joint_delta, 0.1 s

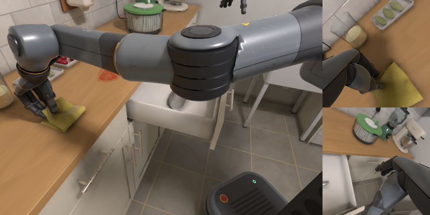R joints 84 45 -54 101 -119 95 -112, 531 18 393, 0 0 -100, 100 0 0, 96, tips 17 -13 122, 29 106 124, 6 107 125, -18 107 121. L joints -8 84 2 66 79 -60 21, 402 774 198, -15 -16 -98, -69 -69 22, 0, tips 15 -37 125, 24 -50 125, 6 -49 126, -13 -47 121. Torso joints 671. Camera -120 679 570, 68 -36 -64, -44 -90 3

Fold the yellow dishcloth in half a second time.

R499501501501501500500500 L566489456460498471478500t503483495i499508497m500505498r500500500
